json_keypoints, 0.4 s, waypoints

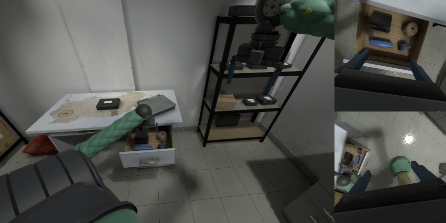R 630 124 684, 0 0 -100, 0 -100 0, 110. L 537 576 259, 21 22 -95, 70 -72 -1, 110. Camera 128 62 876, 62 52 -58, 64 -77 0
{"right": {"points": [629.8, 124.5, 804.2, 629.6, 189.3, 684.1, 629.6, 59.3, 684.3]}, "left": {"points": [511.1, 549.7, 373.4, 582.0, 529.4, 258.6, 491.2, 622.3, 259.6]}}

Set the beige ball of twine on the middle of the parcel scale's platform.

{"right": {"points": [629.7, 124.6, 804.2, 629.6, 189.4, 684.1, 629.6, 59.4, 684.3]}, "left": {"points": [537.0, 558.8, 328.9, 604.7, 538.5, 218.1, 543.9, 626.9, 216.7]}}
